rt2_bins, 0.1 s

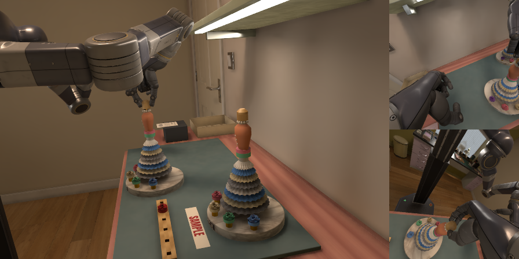R 424 13 1115, 0 0 -100, -88 47 0, 17, tips 14 31 125, 24 64 126, 6 62 125, -10 40 64, -21 40 58. L 409 235 1101, 0 -34 -94, -100 0 0, 22, tips 17 -21 107, 17 -72 108, 6 -44 74, -10 -40 66, -21 -39 60. Base. Camera 422 -805 1245, 16 95 -27, 98 -19 -7

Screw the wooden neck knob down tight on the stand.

0 127 128 128 128 128 86 250 128 128 128 128 128 128 128 128 128 128 128 127 128 128 128 128 128 128 128 128 128 197 128 128 128 128 128 128 128 128 128 128 128 128 128 128 128 128 128 128
